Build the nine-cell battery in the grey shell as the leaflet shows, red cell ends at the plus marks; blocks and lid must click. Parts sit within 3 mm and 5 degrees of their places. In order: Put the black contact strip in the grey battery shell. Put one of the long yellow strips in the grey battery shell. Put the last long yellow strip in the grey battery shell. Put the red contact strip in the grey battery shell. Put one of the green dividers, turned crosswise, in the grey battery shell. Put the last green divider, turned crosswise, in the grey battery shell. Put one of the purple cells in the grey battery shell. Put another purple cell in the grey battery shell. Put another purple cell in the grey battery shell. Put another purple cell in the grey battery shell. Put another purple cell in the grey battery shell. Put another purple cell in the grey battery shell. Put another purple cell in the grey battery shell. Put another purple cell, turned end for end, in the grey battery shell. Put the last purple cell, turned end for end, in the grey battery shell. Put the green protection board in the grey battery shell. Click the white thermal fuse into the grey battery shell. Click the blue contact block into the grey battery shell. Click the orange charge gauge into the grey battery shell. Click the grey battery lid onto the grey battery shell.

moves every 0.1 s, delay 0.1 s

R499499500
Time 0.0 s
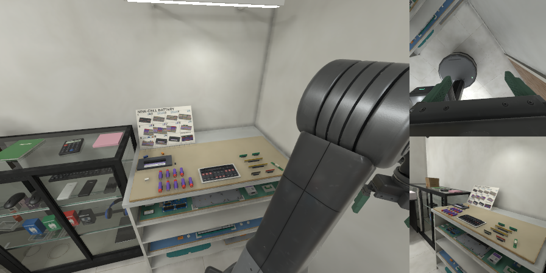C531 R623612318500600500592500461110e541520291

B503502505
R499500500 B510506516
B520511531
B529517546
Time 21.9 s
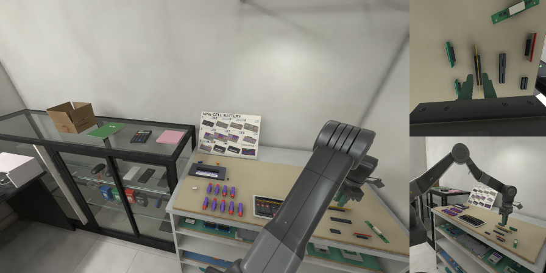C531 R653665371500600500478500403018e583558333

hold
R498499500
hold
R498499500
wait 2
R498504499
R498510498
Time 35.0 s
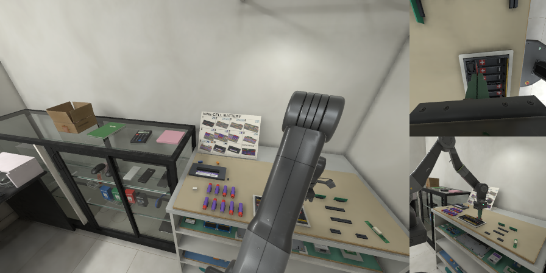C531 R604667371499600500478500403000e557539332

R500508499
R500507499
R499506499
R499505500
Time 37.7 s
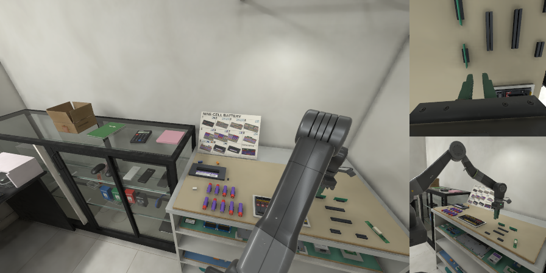C531 R636663384499600499479499402018e572553338

R521504509
R511505505
R503504502
hold
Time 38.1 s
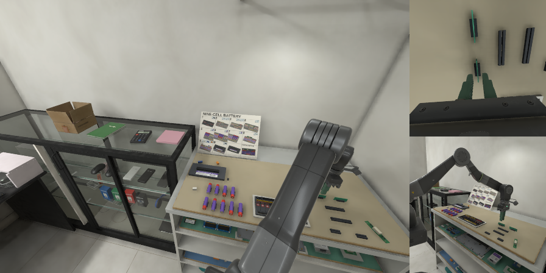C531 R644665388500600500479499402018e578561341

R499500500
hold
hold
R499505499
R499510498
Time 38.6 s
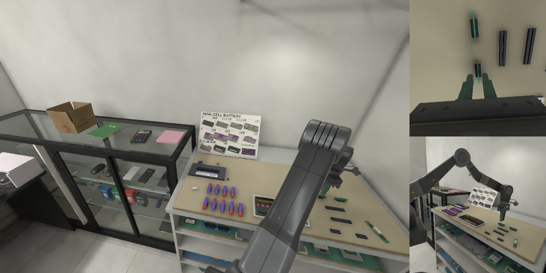C531 R644666388500600500479500402018e578562341

R499513498
R499512499
R499509500
R499505500
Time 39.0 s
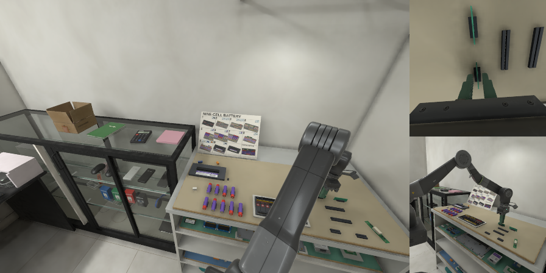C531 R644672388500600500479500402018e580564342

R499502500
hold
hold
R499498499501500500482
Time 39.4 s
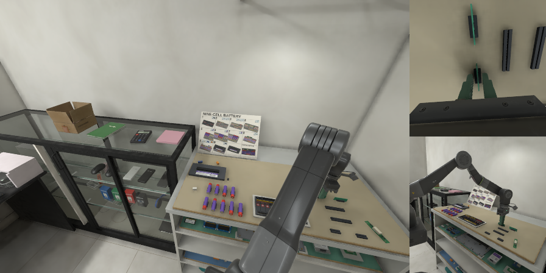C531 R644673388500600500479500402018e580565343

hold
R499499499
R499500500
hold
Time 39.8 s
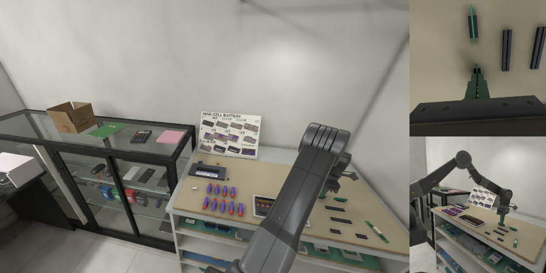C531 R644672388500600501479500402001e580564342

hold
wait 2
R499493500
R496485499500498500500
R485476495500490500500
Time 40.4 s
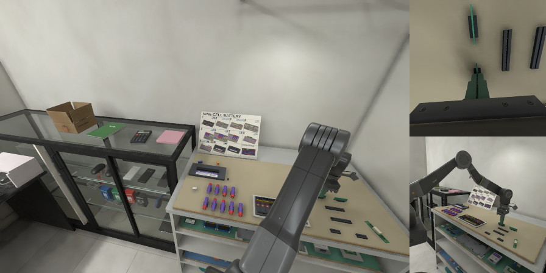C531 R644671388500600500479500402001e579563342

R471473491500481500500
R456479488500472499500
R446489485500466500500
R442496483500462500500
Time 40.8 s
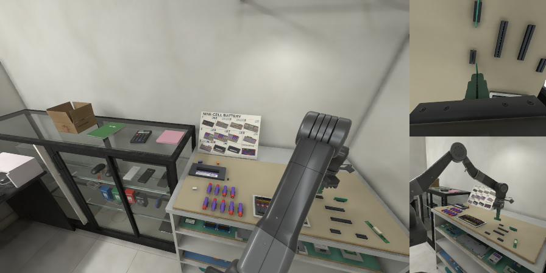C531 R630662384500600500512500401001e567548336

R443499483500461500500
R444499484499461500500
R445499484499461500500
R445499484500462501500
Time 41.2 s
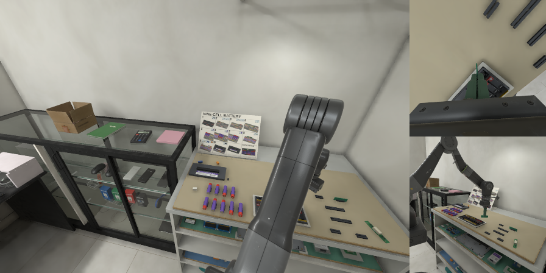C531 R608661378501600500560500420001e557540332

R447500484500465501500
R453501486500471500500
R460502488500477500500
R469505491500483501500
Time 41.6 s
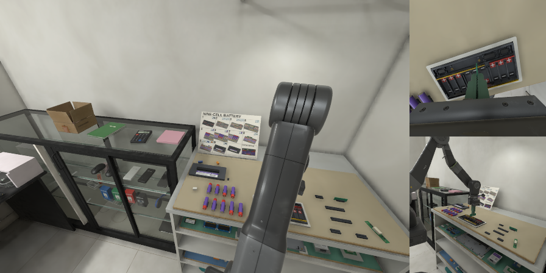C531 R584662371501600501593500464001e543531327

R477507493500488501500
R487508496500494500500
R496507498500498500500
R500504499
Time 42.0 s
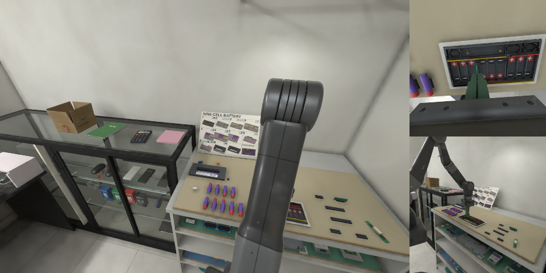C531 R576665369500600500598500479001e540531328

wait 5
R500500499
hold
hold
hold
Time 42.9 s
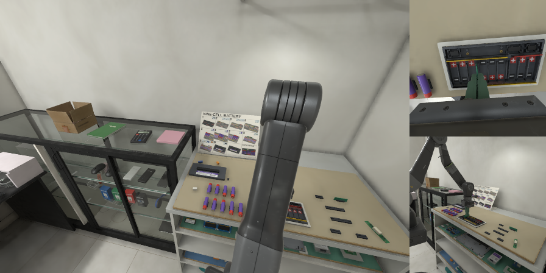C531 R576666369500600500598500479001e541532328

R500503500500501500500
R500506500
R500508500500501500500
R500508499
R500508499
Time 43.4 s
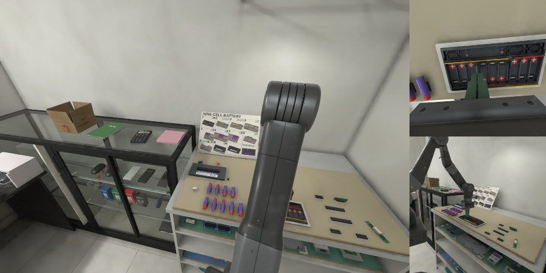C531 R576669369500600500597500478001e542533331

R499507499
R499504499
R500502499
R500501499
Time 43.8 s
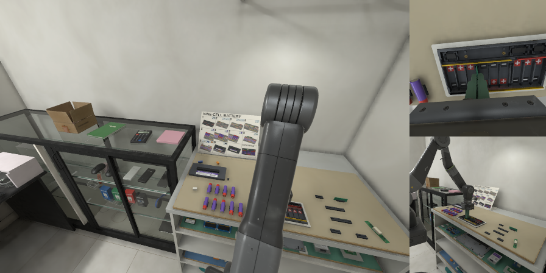C531 R576671369500600500597500478001e543535332

hold
hold
R499500499500500500513
hold
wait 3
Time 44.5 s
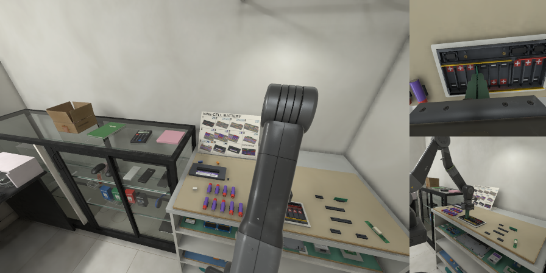C531 R576672369500600500597500478011e543535333

hold
R500495499
R501488499
R511482501500505500504
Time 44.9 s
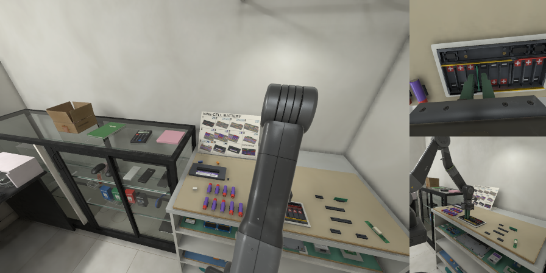C531 R576671369500600500597500478014e542534331

R528478504500513500500
R545482507500520500500
R555491508500525500500
R560498508500529500500
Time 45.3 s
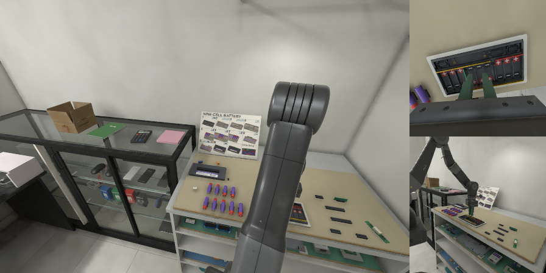C531 R591663371500600500590500456018e550535329

R561499509500531499500
R561499509500532499500
R560499509500533499500
R560499509500534500500
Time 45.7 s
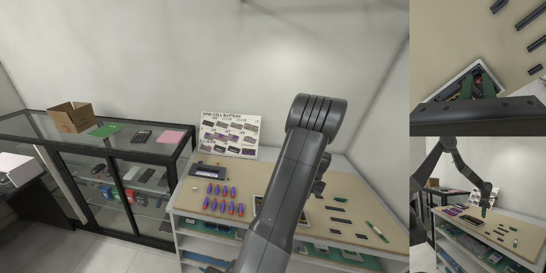C531 R614663375500600500565500424018e561541332

R560499509500533500500
R559500509500532499500
R557500509500530499500
R552500508500526499500
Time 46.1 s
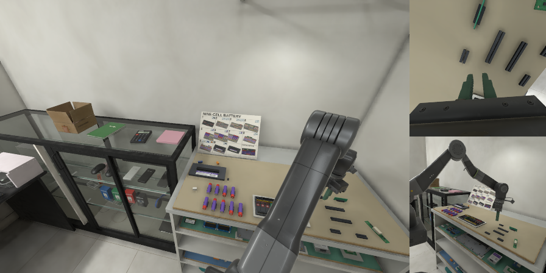C531 R641663379499600500520500402018e576554336

R546500506500521499500
R537501505501516499500
R529502504501511499500
R519504503500507499500
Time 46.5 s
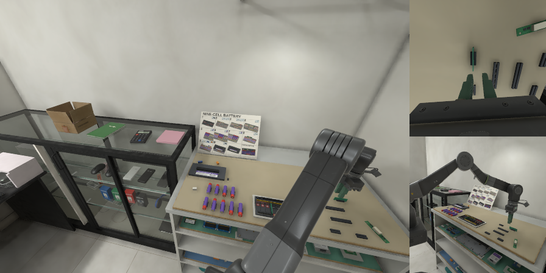C531 R661663382499600500486500401018e588569338

R510505502500504499500
R503504501
hold
R499499499500500500500
